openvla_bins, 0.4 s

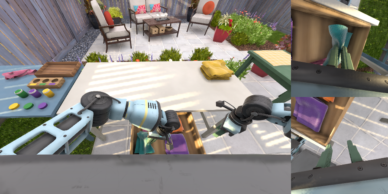R 366 175 502, -12 67 73, 70 -47 54, 39. L 25 251 561, -43 71 56, -90 -27 -35, 9. Base. Head 0 52. Camera 1360, 0 -62 -78

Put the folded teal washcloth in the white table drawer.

128 128 128 128 128 128 91 146 143 143 128 136 121 17 128 128 128 128 128
